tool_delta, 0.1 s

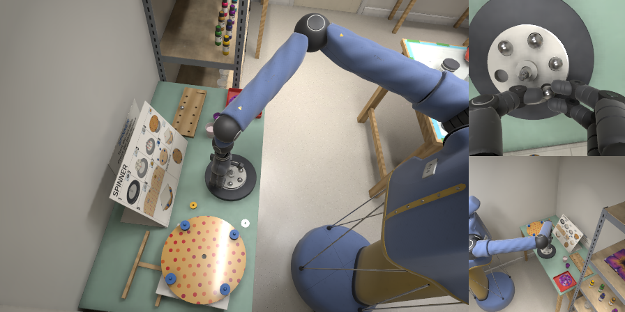R 11 1066 541, 0 100 1, -36 1 -93, 8, tips 0 -17 158, 15 15 160, -15 13 159. Base. Camera 1114, 5 85 52, 100 -6 0

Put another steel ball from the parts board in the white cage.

R500500511500500500492t500502499i500494496m500497498 B500500500
